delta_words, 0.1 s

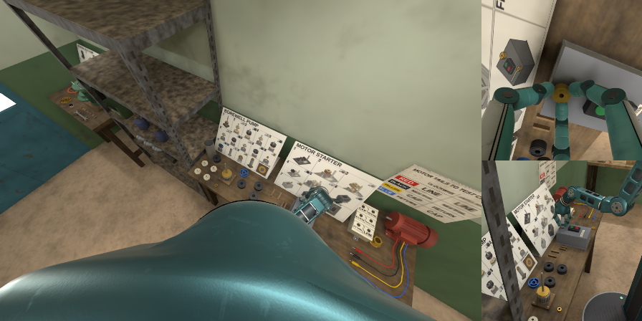R 350 825 238, 0 100 0, -68 0 -73, 22, tips 0 -20 152, 17 10 151, -15 9 151. Base. Camera 926, 0 85 52, 100 0 0

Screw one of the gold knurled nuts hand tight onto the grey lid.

R right 1 ccw 19 open 2t500499500i500500500m499500500 B500500500
